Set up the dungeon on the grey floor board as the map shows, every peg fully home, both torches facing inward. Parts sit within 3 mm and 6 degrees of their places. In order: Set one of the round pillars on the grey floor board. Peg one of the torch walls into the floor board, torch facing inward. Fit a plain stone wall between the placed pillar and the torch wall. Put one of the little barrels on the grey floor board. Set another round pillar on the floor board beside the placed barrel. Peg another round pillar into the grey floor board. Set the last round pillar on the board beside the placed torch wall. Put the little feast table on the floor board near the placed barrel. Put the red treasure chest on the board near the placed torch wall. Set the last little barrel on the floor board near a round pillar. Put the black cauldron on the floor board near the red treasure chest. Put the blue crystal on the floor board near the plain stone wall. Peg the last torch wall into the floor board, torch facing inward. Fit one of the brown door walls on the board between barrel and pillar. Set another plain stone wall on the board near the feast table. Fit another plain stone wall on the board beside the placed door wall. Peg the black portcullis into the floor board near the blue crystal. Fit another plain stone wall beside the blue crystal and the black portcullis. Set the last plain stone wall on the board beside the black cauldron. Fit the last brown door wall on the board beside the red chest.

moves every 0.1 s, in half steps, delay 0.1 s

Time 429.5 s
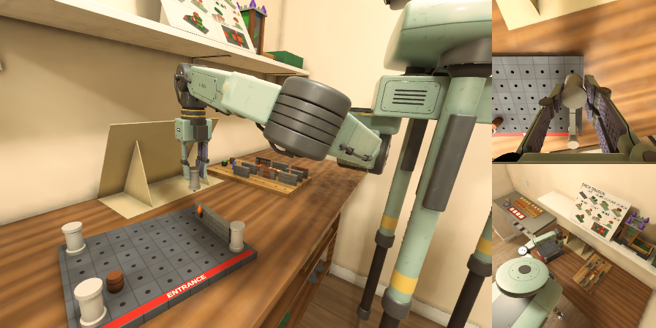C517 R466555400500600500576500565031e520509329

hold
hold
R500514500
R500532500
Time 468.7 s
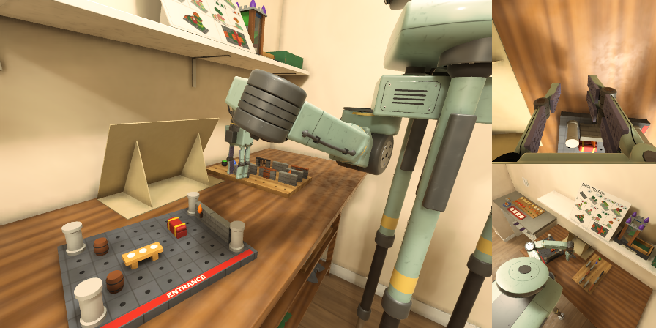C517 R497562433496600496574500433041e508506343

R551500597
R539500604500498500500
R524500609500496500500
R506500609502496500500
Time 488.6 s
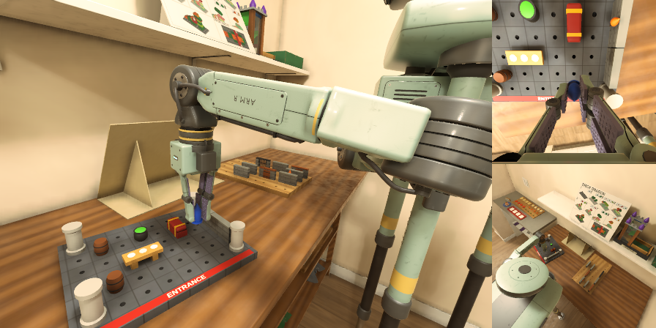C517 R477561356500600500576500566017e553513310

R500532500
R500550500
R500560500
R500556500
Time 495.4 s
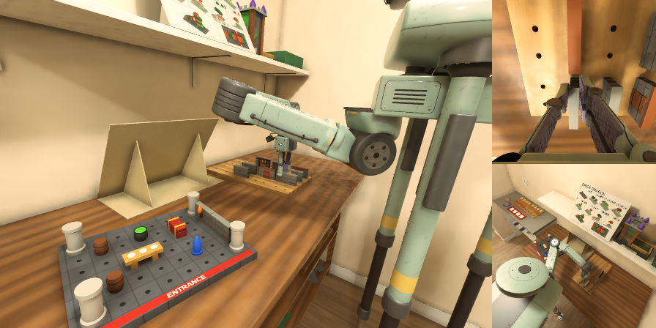C517 R541574473500600500559500581015e492505398

hold
hold
hold
hold
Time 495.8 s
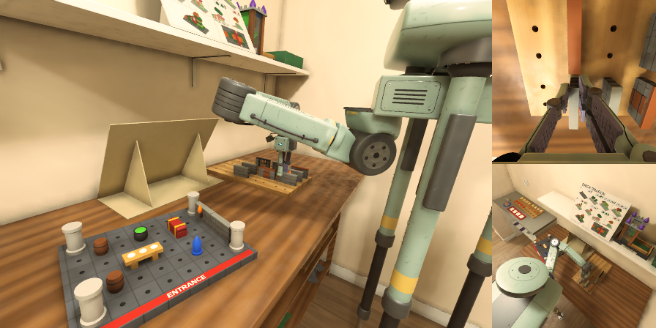C517 R541574473500600500559500581015e492505398

R500486500
R500468500
R496444498500508500500
R491428491500516500500
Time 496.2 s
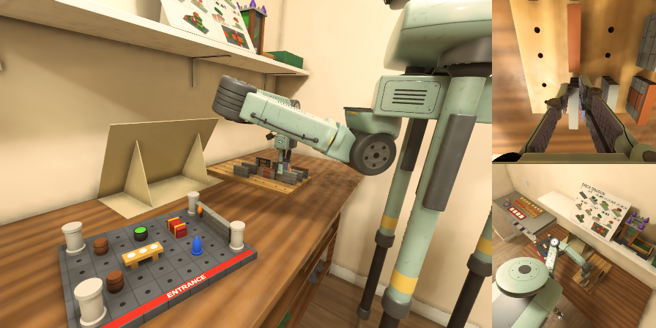C517 R541571473500600500559500581015e493503397

R472424473498524500500e502496458
R452432453498532500500e500510434
R433454438498536500500e498526411
R426480429498534500500
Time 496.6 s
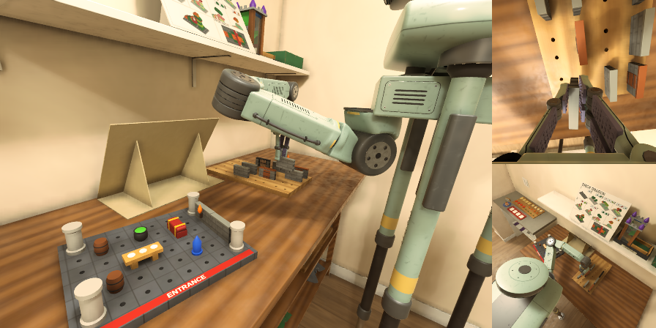C517 R535555468500600500573500569015e493502388

R423494425498534500500
R419498422500536500500e526520394
R419502422500536502500e542492393
R423500425498534502500e543494408
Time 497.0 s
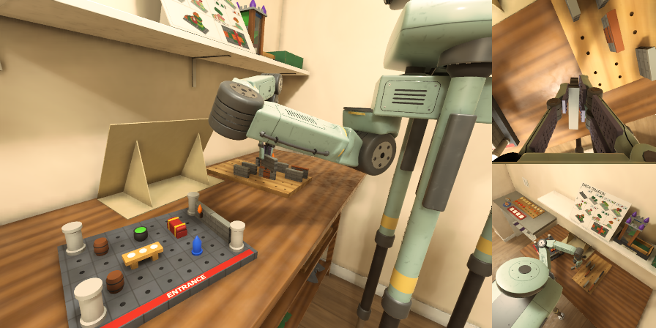C517 R518552452501600501588499547015e496509365

R421500424498534500500e544500418
R419502422498536500500e543504426
R423500425500534502500e544498436
R421500422500536502500e546496442
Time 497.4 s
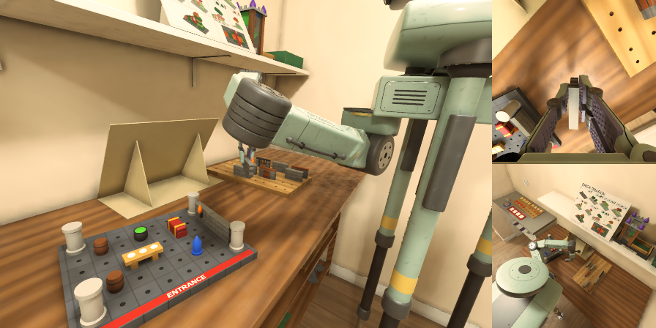C517 R500552435501600500597499522015e505509347

R421500424498536502500e543490452
R422500427498534502500e536490463
R421498424500534502500e527506468
R421500424500536500500e524502474
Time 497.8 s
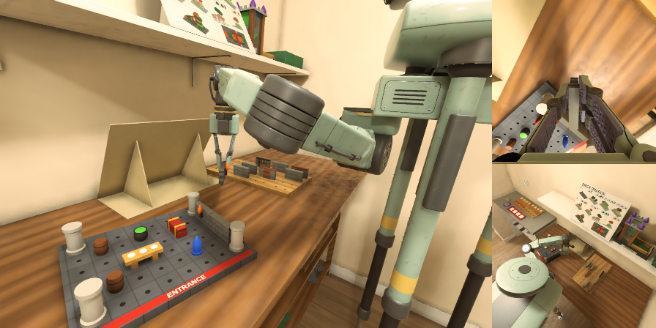C517 R483552419500600500600500496015e514508335

R421502424498536500500e522492482
R421500424498536502500e513500487
R421498424500534502500
R419500424500536502500e502500498
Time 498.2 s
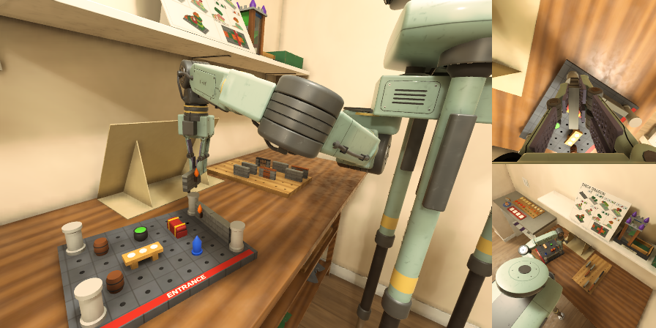C517 R465552402501600500595499470015e518509331

R418500426498536502500e502486504
R419500424498536502500e493492509
R419500424500536502500
R424504431500534502500
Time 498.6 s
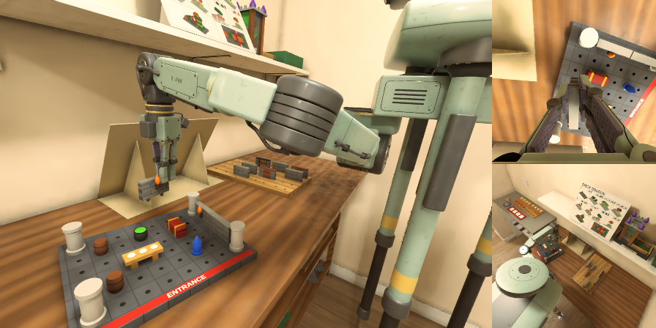C517 R447552385501600500584499445015e518508331

R433506440498530502500
R446508453498524502500
R463512470498516502500
R478514482500508502500
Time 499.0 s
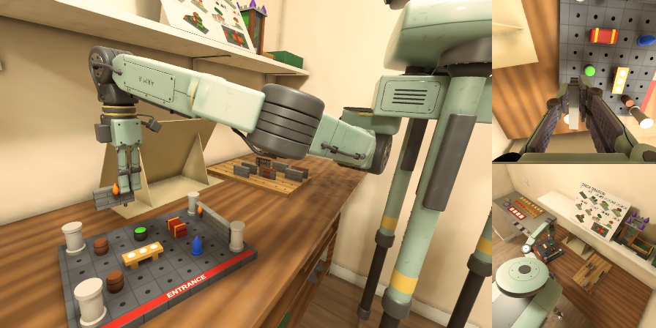C517 R433553371501600500569500428015e513511335

R490508495500504502500
hold
hold
hold
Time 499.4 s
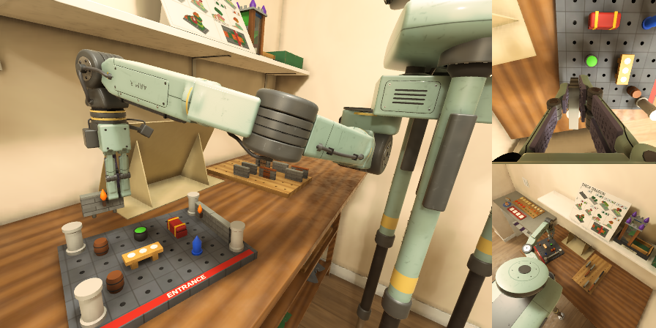C517 R430555368500600500566500425015e512512336

R500514502
R500532502
R498552500
R498562500
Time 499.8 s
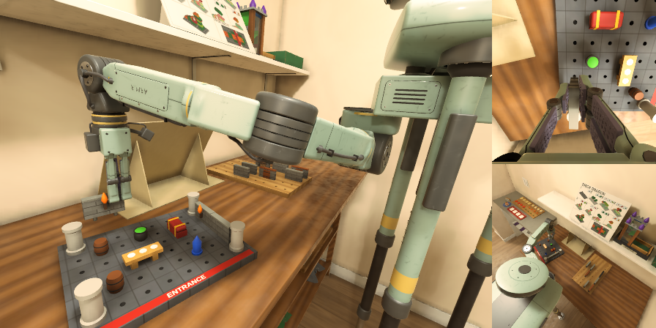C517 R430559369500600500566500425015e512513335

R500554502
R500542500
R502530500
R502522500
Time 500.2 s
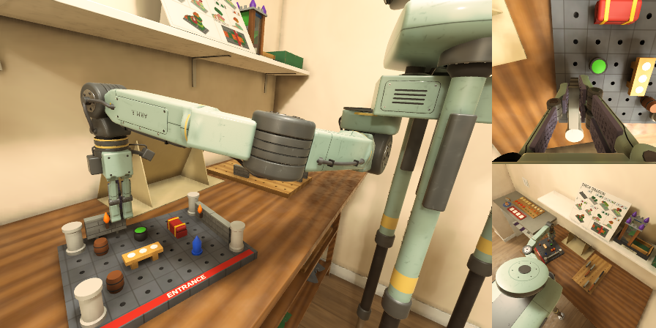C517 R430570369500600500566500425015e512519334

R500516500
R500514502
R500508502
hold
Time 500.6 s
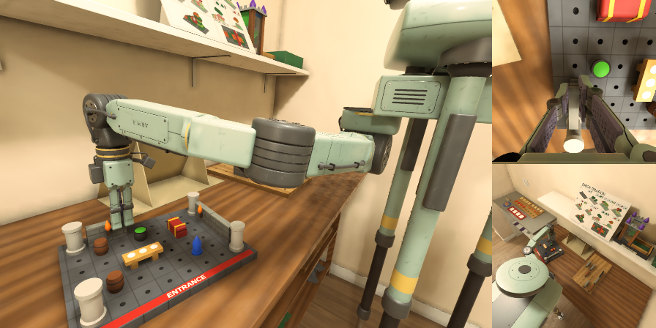C517 R430574369500600500566500425015e513521333

hold
R500504500500502500510
R500504500500502500509
hold
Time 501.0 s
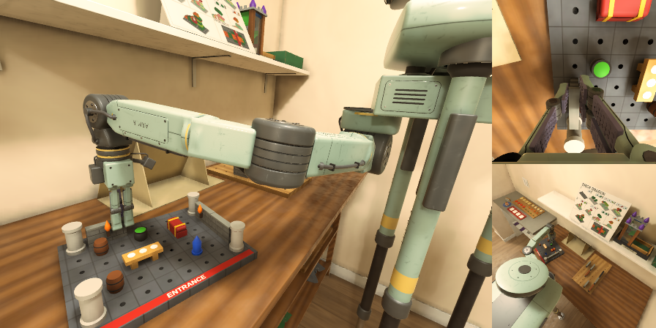C517 R430575369500600500566500425019e512521333

hold
R500492500
R500480500
R505464507500494500500
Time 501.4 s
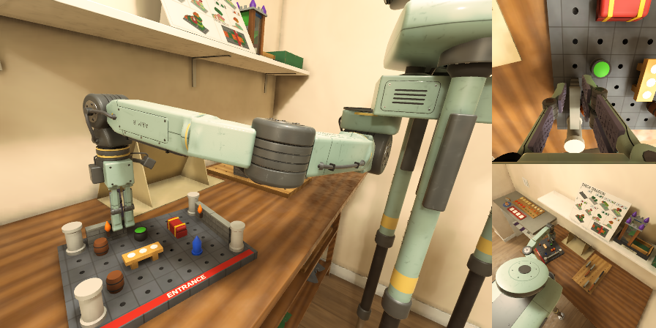C517 R430574369500600500566500425024e513521333

R514448519500484500500
R531448539500476500500
R549462561500470500500
R561480574502466500504
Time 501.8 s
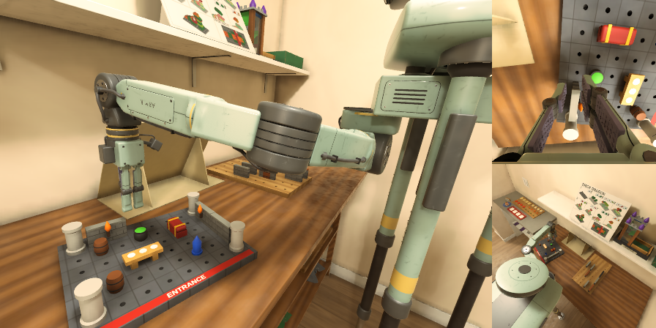C517 R435564375500600500576500435024e514516333

R563492578502466500500
R565498582500464498500
R565502582500464498500
R565502582502466498500
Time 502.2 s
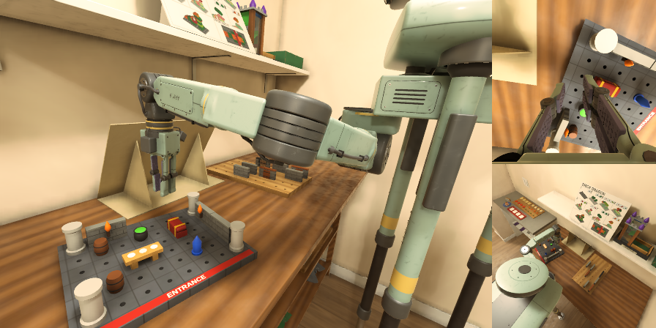C517 R449562392499600499590500457028e516512332

R567500582502466498500
R565500580502466498500
R565500582502464498500
R565500582500466498500
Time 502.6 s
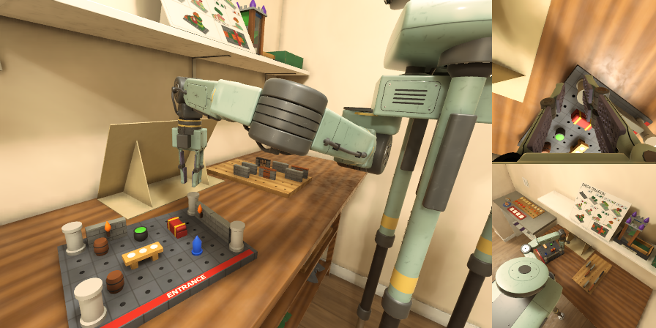C517 R464562410500600500598500482028e515509334

R565500582500466500500
R563500580502466500500
R565500582502464498500
R565500578500466498500e474482546
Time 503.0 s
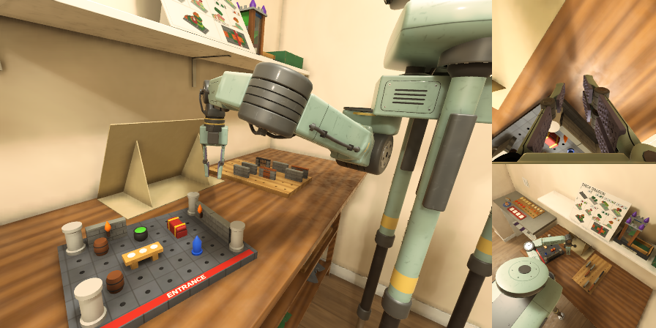C517 R478562428499600500600501508028e510503342

R563502578500466500500e463508551
R563500580502466500500e463508557
R565500582502464498500e468492561
R565500580502464498500e463506571
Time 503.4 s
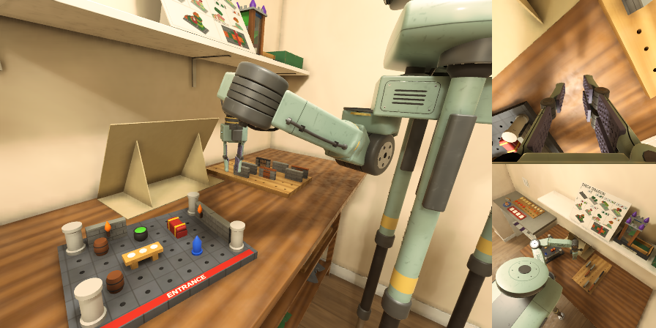C517 R493562445499600500594501534028e503502354

R565500580500466500500e465506575
R563500580500466500500e472496582
R563500580502466500500e474506588
R563500580502466498500e478506588
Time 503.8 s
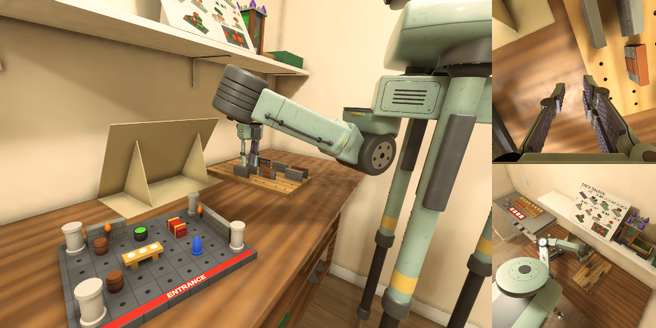C517 R507562463499600499582501557028e496501371

R565504580502464498500e487494593
R559506574500466500500e492498588
R549506561500474500500e491516575
R536510545502480500500e493520558
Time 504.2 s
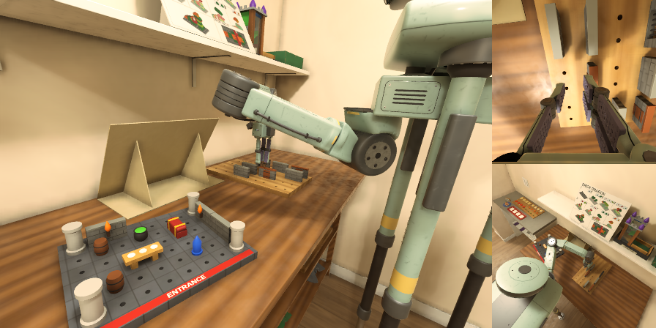C517 R521563480500600499565501576028e493501392

R524512528502488500500
R513510513
R504504504502498500500
hold
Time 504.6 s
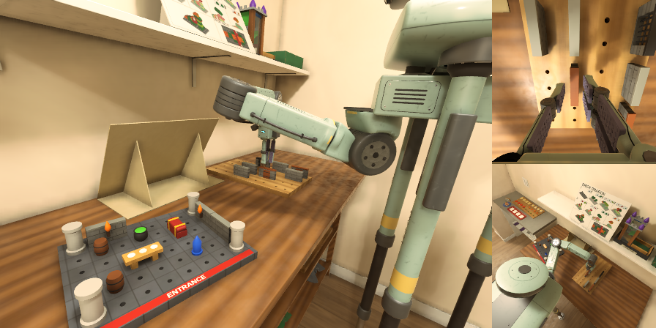C517 R525565485500600500559500580028e493504401

hold
hold
R500514500
R500526500
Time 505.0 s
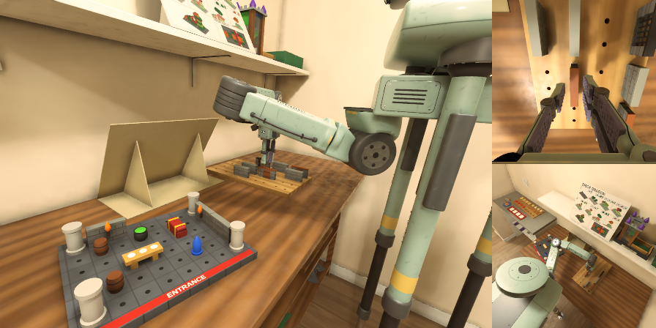C517 R525565485499600501559500581028e492504400

R500534500
R500536502
R500528500
R500516500
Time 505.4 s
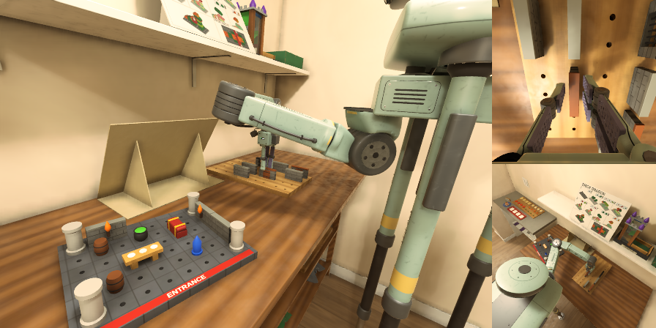C517 R525573485499600500559500581028e492507401

R500506500
hold
R500500500500500500472
R500500500
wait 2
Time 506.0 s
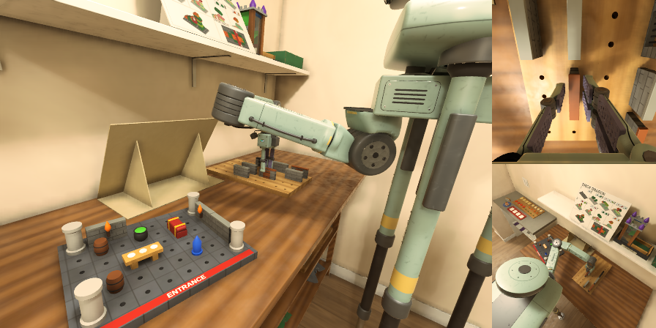C517 R525574485499600500559500581028e491508401

hold
hold
hold
hold
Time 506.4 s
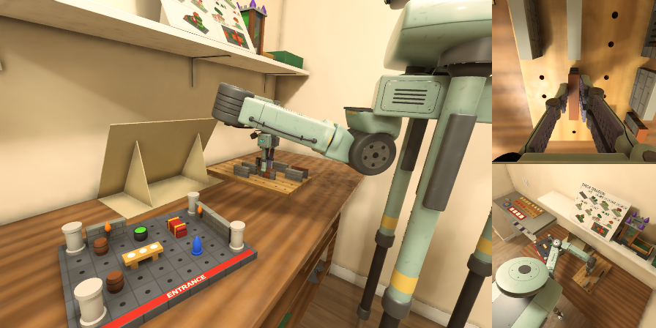C517 R525574485499600500559500581017e491508401

hold
hold
hold
hold
R500486500
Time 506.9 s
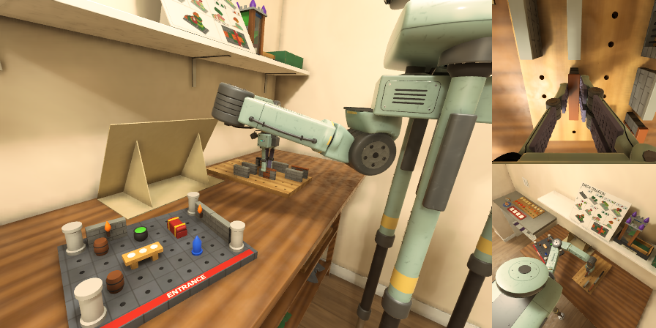C517 R525574485499600500559500581016e491508401

R500470500
R498448496
R495432489498502500500
R483424470
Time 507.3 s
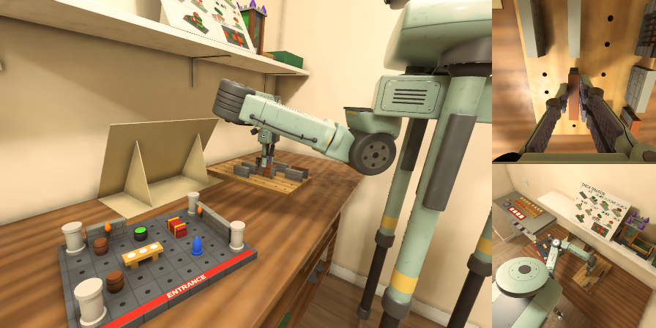C517 R525568485499600501559500581016e492505400

R469428449500504498500
R458450428500504498500
R451476417498504500500e505512406
R448492411
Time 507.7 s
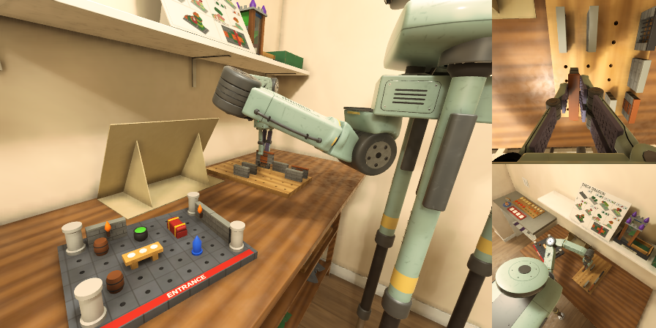C517 R519553474500600501561499579016e494500387

R448500409498502500500
R448502407498504500500
R448500409498504500500
R448500411500504500500
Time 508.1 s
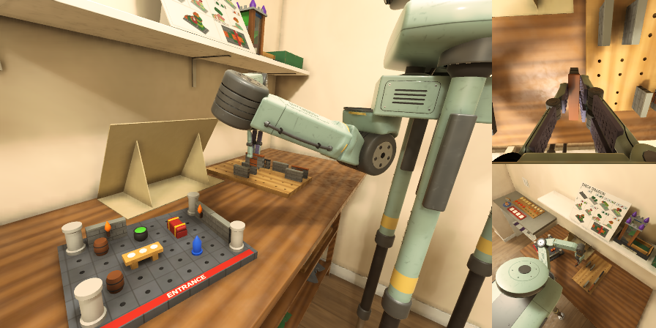C517 R507552454500600500563500578016e497505365

R448500411e542510415
R448500411498504502500e550496420
R448500409498504502500e549502430
R448500411498504500500e552496435
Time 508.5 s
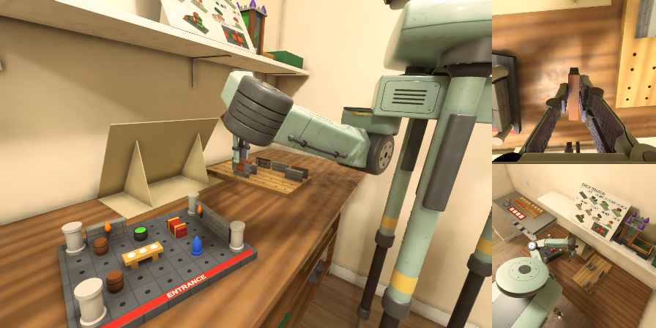C517 R495552434500600501565500576016e506508346

R448500411e558484439
R446500409500502500500
R448500411500504502500
R448500409e546500460
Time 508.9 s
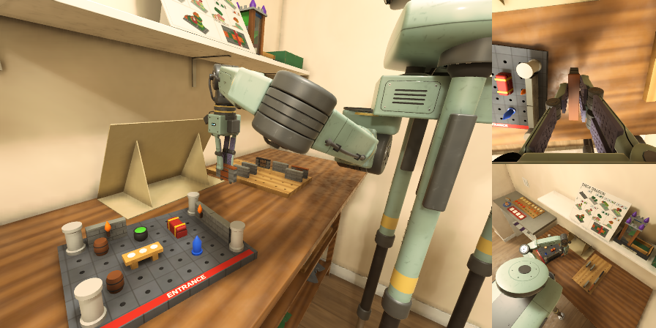C517 R484552415500600501567499574016e517508332

R448500409498504500500e547482468
R448498409e539492473
R448500411500504502500e526510478
R448500411
